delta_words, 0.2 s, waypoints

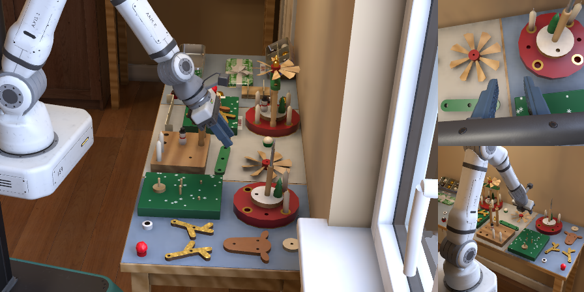R 41 910 1583, 57 82 -2, -9 4 -99, 33. Camera 1052, 1 51 86, 100 -2 0

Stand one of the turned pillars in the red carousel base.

R left 19 up 14 away 32 tipnear 2 cw 2 tipleft 1
